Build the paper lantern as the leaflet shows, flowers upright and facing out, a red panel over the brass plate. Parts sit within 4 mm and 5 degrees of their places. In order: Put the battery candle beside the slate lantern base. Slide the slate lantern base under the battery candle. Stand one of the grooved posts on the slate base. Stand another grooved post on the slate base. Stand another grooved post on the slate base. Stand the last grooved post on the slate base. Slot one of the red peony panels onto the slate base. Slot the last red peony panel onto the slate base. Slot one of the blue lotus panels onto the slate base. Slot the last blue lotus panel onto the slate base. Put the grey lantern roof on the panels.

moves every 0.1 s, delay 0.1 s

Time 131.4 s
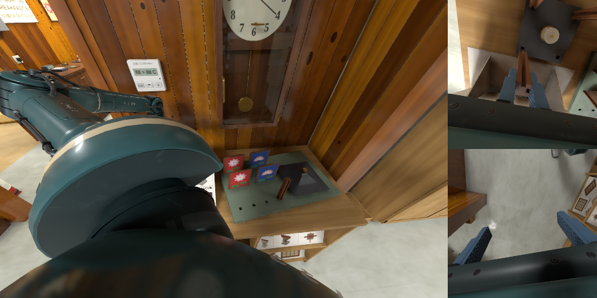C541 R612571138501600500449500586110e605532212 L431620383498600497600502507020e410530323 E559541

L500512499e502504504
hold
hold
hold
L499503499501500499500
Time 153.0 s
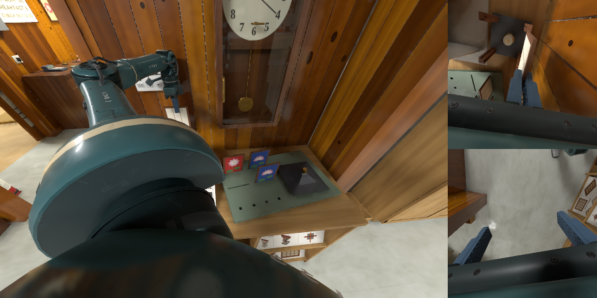C541 R612571138501600500449500586110e605532212 L444586414500600499494501600004e427529342 E559541

L500512500500500500500
hold
hold
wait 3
L501499500
hold
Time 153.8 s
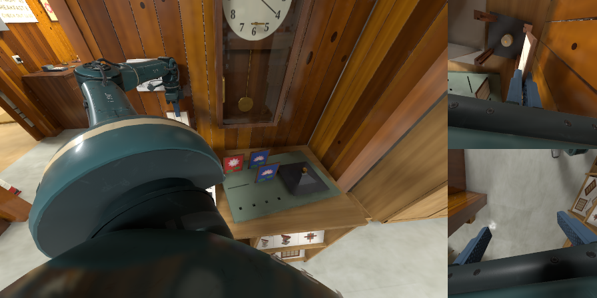C541 R612571138501600500449500586110e605532212 L444590415500600499493501600004e427529342 E559541

L501500500
hold
hold
L500503499
L500506499
L500508500500501500500
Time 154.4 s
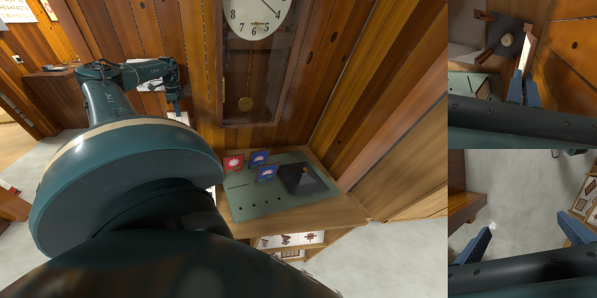C541 R612571138501600500449500586110e605532212 L445590415500600499493501600004e427529342 E559541

L500508500
L500510500
L500513500
L500519500
L501525500
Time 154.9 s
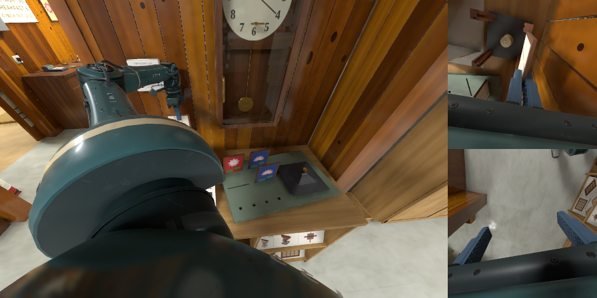C541 R612571138501600500449500586110e605532212 L444596414500600499494501600004e428530343 E559541

L501531500500500501500
L500535500
L500537500
L500537500
L500537500
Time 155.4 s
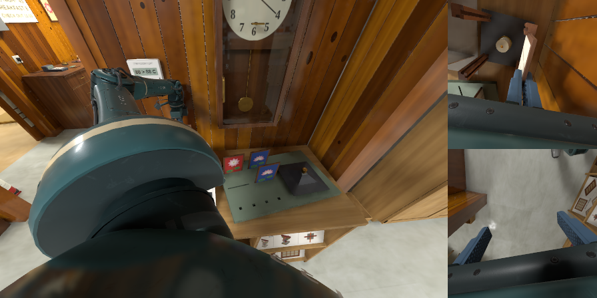C541 R612571138501600500449500586110e605532212 L445615414499600499494501600004e432535346 E559541

L500534500
L499527500
L499518500
L500512499
L500508500
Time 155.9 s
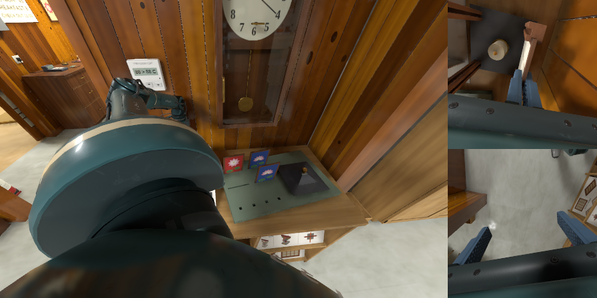C541 R612571138501600500449500586110e605532212 L444629414499600499494501600004e436540348 E559541

L500505500
hold
hold
hold
L500503500500500500524
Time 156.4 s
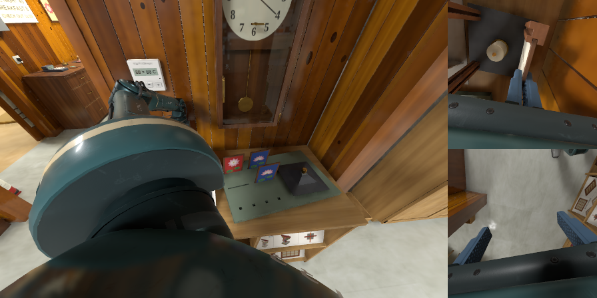C541 R612571138501600500449500586110e605532212 L444630414499600499494501600004e436541349 E559541

hold
hold
hold
hold
hold
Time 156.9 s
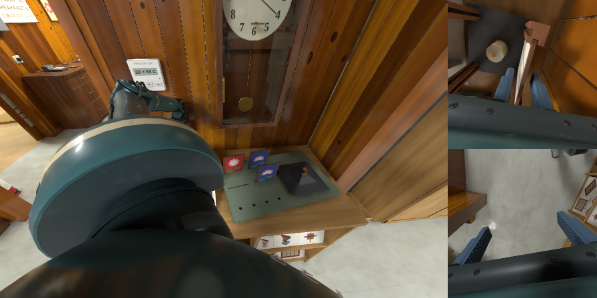C541 R612571138501600500449500586110e605532212 L444631414499600499494501600028e437541349 E559541

L500494500
L500483500
L501469499500501500524
L503456496500503500500
L508448489500508500500e478479485
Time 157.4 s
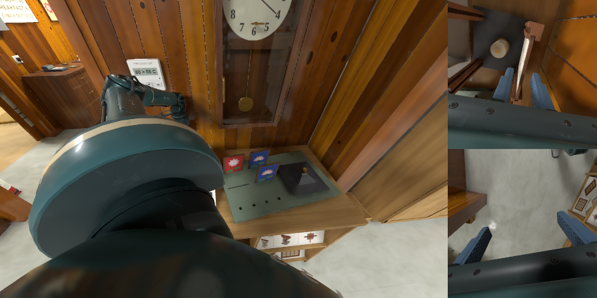C541 R612571138501600500449500586110e605532212 L445621414499600499495501600034e434537347 E559541

L516447479500517500500e475479480
L526455469500526500500e476481478
L533468460500533500500
L538479455499538500500
L539487453499540500500
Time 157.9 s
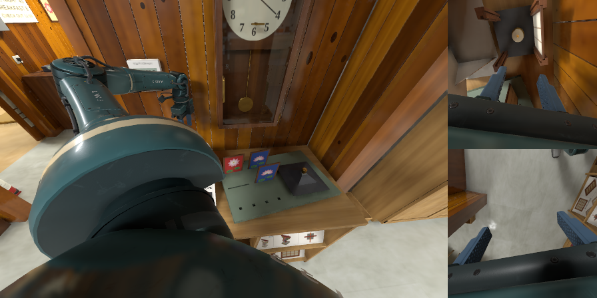C541 R612571138501600500449500586110e605532212 L457598399499600501538500593052e422526337 E559541

L539490453499540500500
L539490453499539499500
L540491454499540499500e497501497
L539492455499540500500e500505502
L539495459499540500500e505507508
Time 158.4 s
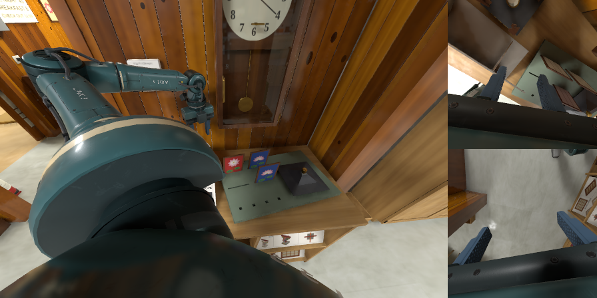C541 R612571138501600500449500586110e605532212 L480592372499600501593500537052e418523332 E559541

L537498465499540500500e510509513
L536502471499539500500
L534506479499539500500
L531511487499539500500
L529516495499539500500
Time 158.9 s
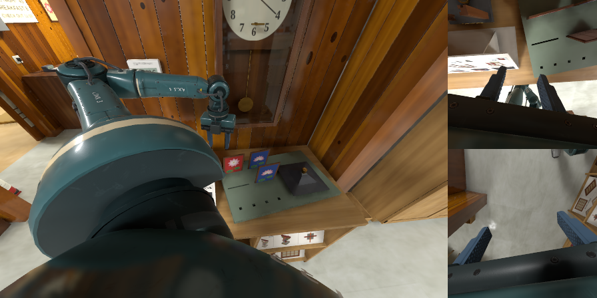C541 R612571138501600500449500586110e605532212 L498594358499600500593501464052e426529341 E559541

L526523506499539499500
L523529517500538499500
L520536529500536500500
L516541539500534500500
L511542543500530500500
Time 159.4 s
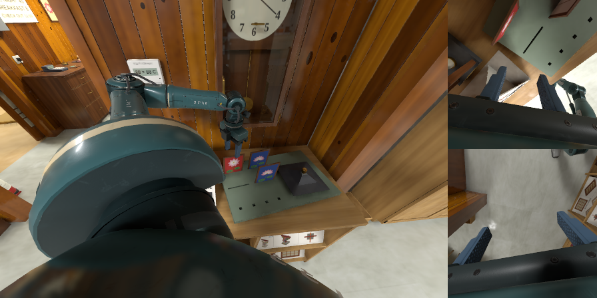C541 R612571138501600500449500586110e605532212 L510610369500600499549499413052e439540350 E559541

L506538541501524500500
L503532532501516500500
L501526519501508500500
L500517508501503500500
L500507502501501499500
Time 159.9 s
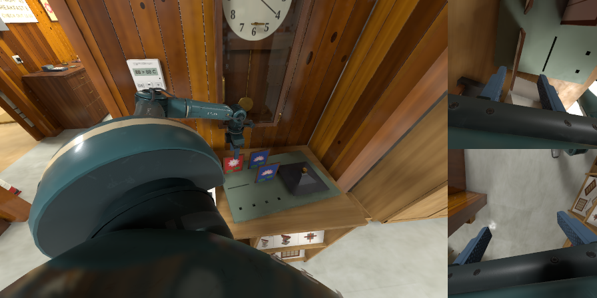C541 R612571138501600500449500586110e605532212 L512626382499600499524499403052e447548353 E559541

hold
L500500501
hold
L500500500
L500504499
